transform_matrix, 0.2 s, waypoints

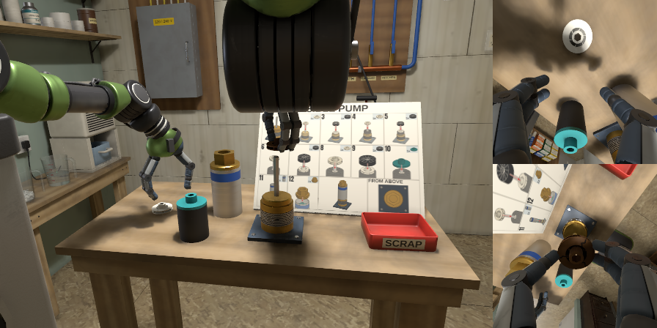R 534 -179 1014, 0 0 -100, -85 -52 0, 48, tips 0 -32 145, 12 33 146, -12 33 147. L 566 99 885, -1 -1 -100, 71 -71 0, 76, tips 0 47 145, 12 -46 147, -12 -46 147. Base. Camera -172 -237 1177, 94 18 -29, 17 -98 -4
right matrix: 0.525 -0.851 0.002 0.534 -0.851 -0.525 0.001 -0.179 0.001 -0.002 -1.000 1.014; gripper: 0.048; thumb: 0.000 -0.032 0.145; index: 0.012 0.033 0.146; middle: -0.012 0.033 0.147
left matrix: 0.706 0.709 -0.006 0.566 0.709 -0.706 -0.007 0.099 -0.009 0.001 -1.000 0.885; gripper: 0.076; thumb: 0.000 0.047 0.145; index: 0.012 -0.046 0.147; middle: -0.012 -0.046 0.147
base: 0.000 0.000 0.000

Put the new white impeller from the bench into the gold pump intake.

right matrix: 0.552 -0.834 0.001 0.531 -0.834 -0.552 0.001 -0.226 0.000 -0.001 -1.000 1.001; gripper: 0.033; thumb: 0.000 -0.016 0.141; index: 0.012 0.020 0.144; middle: -0.012 0.020 0.144
left matrix: 0.568 0.823 0.001 0.604 0.823 -0.568 -0.002 0.140 -0.001 0.002 -1.000 0.861
